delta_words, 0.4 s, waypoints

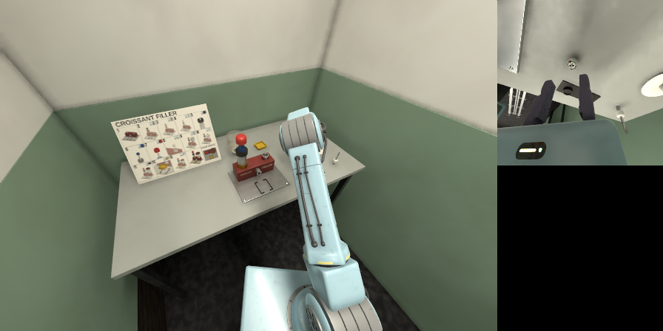R 247 578 639, 0 100 -1, 34 1 94, 40. Base. Head 5 45. Camera 647, 0 71 70, 100 0 0

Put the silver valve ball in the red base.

R left 1 down 47 tipaway 1 B500500500 E500500
